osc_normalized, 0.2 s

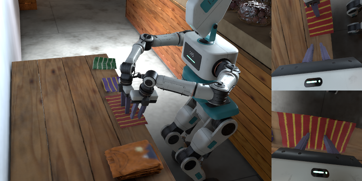R 545 31 813, 0 0 -100, -3 100 0, 64. L 557 242 912, 14 -24 -96, -99 0 -14, 28. Base. Camera 1015 1431 1864, -30 -79 -53, -95 32 6

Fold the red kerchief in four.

[0.000, 0.001, -0.002, 0.000, 0.000, 0.000, 0.12, 0.000, 0.000, 0.000, 0.000, 0.000, 0.000, 0.56, 0.000, 0.000, 0.000]
